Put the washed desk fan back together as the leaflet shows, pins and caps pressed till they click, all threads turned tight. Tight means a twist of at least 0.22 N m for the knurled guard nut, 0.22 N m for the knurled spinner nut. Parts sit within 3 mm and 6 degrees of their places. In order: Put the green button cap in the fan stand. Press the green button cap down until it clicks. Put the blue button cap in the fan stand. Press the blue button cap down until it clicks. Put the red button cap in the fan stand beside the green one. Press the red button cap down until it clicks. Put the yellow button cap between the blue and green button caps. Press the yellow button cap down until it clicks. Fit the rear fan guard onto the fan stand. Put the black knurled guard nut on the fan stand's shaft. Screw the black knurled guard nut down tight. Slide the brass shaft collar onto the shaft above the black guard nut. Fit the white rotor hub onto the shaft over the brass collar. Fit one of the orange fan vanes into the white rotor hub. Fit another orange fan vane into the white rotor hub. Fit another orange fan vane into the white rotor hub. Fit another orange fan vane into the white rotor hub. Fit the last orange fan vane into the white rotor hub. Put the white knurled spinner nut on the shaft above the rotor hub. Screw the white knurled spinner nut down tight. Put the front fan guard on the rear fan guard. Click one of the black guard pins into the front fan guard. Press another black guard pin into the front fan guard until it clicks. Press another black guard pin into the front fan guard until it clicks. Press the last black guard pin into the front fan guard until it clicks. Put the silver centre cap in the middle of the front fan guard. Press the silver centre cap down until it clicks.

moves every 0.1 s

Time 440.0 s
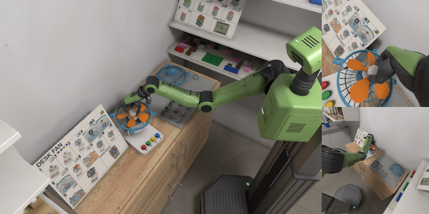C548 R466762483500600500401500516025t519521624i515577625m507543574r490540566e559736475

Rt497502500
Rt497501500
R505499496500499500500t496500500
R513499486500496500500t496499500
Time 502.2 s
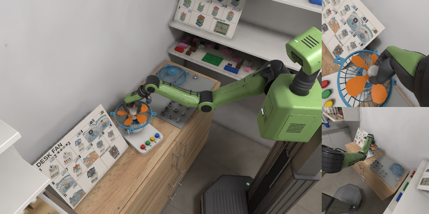C548 R467761484500600500401500517026t515518625i515575625m506544574r490540566e560736475

Rt500504500i500495500
Rt500504500i500496500
Rt500499500i500496500
Rt500502500i500498500
Rt500508499i501493499m500499498r500500498
Rt501515497i502488497m500500497r500500497
Rt501515497i502487497m500500497
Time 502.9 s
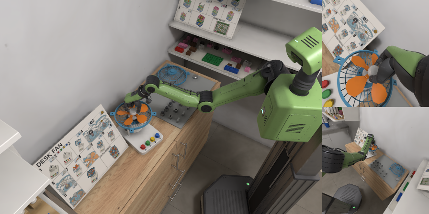C548 R467761484500600500402500517021t515521625i515571625m506544573r490541565e560736475

Rt501516497i502485497m500500497r500500497
Ri501486497m500500497r500500497
Rm500500497
Rm500500497r500500497
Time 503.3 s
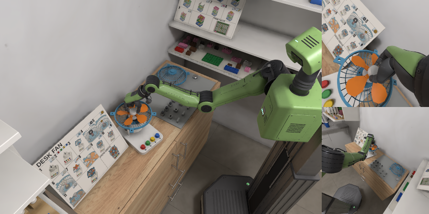C548 R467761484500600500402500517021t515522625i515571625m506544569r490541561e560736475

hold
Rm500500497r500501497
hold
Rm500500497r500501498
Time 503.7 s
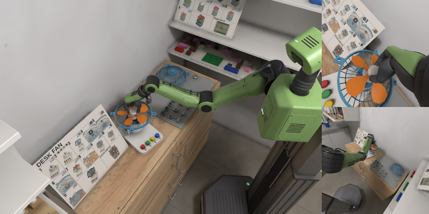C548 R467761484500600500402500517021t515522625i515571625m506544565r490542557e560736475

hold
Rm500501498r500501499
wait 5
Rt501508499i501493499m500500501r500500501
Rt500496500i500504500m500500502r500499502
Rt500495500i500505500m500500503r500499503
Rt501496500i499504500m500500503
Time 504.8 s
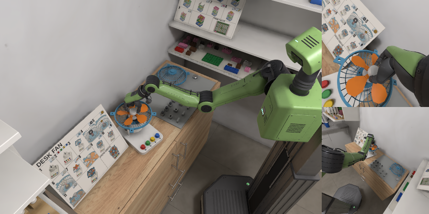C548 R467761484500600500401500517025t515519625i515574625m506545565r490542558e560736475

Rt502498500r500500502
Rm500500502
Rt502501500i500498500r500500502
Rt501507499i501493499m500500502
Rt500515498i501485498
